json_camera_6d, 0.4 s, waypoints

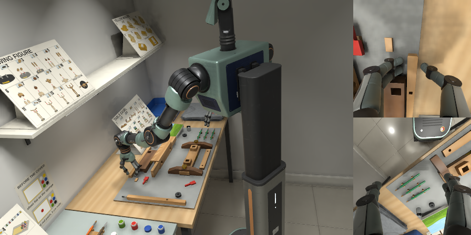R 245 14 1843, 15 89 42, -77 37 -51, 126, tips 0 -75 146, 12 74 147, -12 74 147. L -262 322 1685, 15 89 42, -95 0 32, 36, tips 0 27 145, 12 -26 147, -12 -26 147. Base. Camera 992, -15 -89 -42
{"right": {"position": [0.245, 0.014, 1.843], "rotation": [0.616, 0.250, -0.747, -0.773, 0.373, -0.513], "gripper": 0.126, "thumb": [0.000, -0.075, 0.146], "index": [0.012, 0.074, 0.147], "middle": [-0.012, 0.074, 0.147]}, "left": {"position": [-0.262, 0.322, 1.685], "rotation": [-0.288, 0.450, -0.846, -0.946, 0.002, 0.324], "gripper": 0.036, "thumb": [0.000, 0.027, 0.145], "index": [0.012, -0.026, 0.147], "middle": [-0.012, -0.026, 0.147]}, "base": [0.000, 0.000, 0.000]}

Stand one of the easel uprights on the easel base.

{"right": {"position": [0.245, 0.014, 1.843], "rotation": [0.616, 0.249, -0.747, -0.773, 0.372, -0.513], "gripper": 0.126, "thumb": [0.000, -0.075, 0.146], "index": [0.012, 0.074, 0.147], "middle": [-0.012, 0.074, 0.147]}, "left": {"position": [-0.262, 0.323, 1.685], "rotation": [-0.288, 0.449, -0.846, -0.946, 0.002, 0.323], "gripper": 0.019, "thumb": [0.000, 0.016, 0.145], "index": [0.012, -0.014, 0.147], "middle": [-0.012, -0.014, 0.147]}, "base": [0.000, 0.000, 0.000]}
